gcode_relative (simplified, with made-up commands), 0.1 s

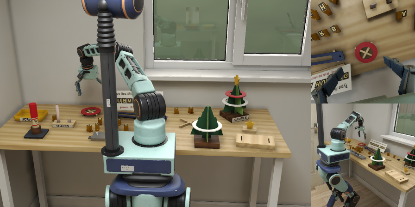R 639 388 922, 21 -2 -98, 6 100 0, 134. Base. Camera -1332 -130 1658, 93 7 -37, 7 -100 -1

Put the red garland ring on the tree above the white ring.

G91 G1 X3.0 Y3.9 Z-15.2 A-0.1 B-0.3 C1.1 S134.3
